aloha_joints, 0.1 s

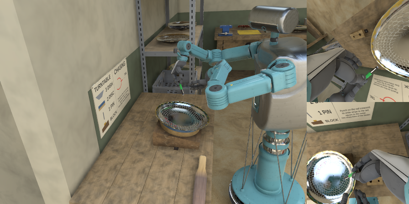R joints 82 12 -49 76 67 -98 96, 576 -2 254, -32 68 -66, 66 -34 -67, 2, tips 15 37 124, 24 51 125, 6 56 125. L joints 87 26 -82 129 32 -81 -48, 505 17 246, 97 5 -25, 14 72 68, 28, tips 15 -25 125, 24 -69 125, 6 -68 125. Torso joints 243. Base. Camera 376 1347 811, 24 -86 -44, -97 -23 -6
[1.518, 0.456, -1.437, 2.252, 0.562, -1.419, -0.841, 0.30, 0.015, -0.025, 0.125, 0.024, -0.069, 0.125, 0.006, -0.068, 0.125, 1.433, 0.209, -0.849, 1.320, 1.163, -1.711, 1.677, 0.02, 0.015, 0.037, 0.124, 0.024, 0.051, 0.125, 0.006, 0.056, 0.125, 0.243, 0.000, 0.000, 0.000]

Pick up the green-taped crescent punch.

[1.517, 0.456, -1.437, 2.247, 0.562, -1.416, -0.843, 0.29, 0.015, -0.026, 0.125, 0.024, -0.068, 0.125, 0.006, -0.067, 0.125, 1.432, 0.210, -0.848, 1.320, 1.164, -1.710, 1.674, 0.00, 0.015, 0.044, 0.122, 0.023, 0.048, 0.124, 0.006, 0.050, 0.122, 0.243, 0.000, 0.000, 0.000]
